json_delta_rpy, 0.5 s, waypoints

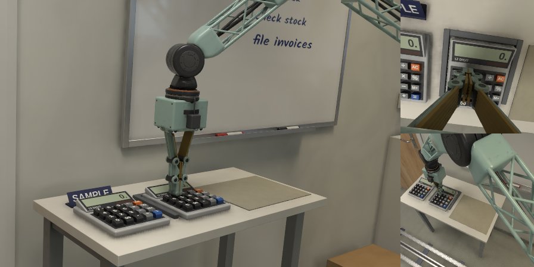R 907 -416 853, 0 0 -100, -100 0 0, 0. Base. Camera 1763 560 1248, -68 -71 -19, -73 68 8

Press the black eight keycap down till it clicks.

{"arm": {"position": {"x": 0.4, "y": 0.9, "z": -2.8}, "rotation": {"roll": -0.1, "pitch": 0.0, "yaw": 0.0}}}
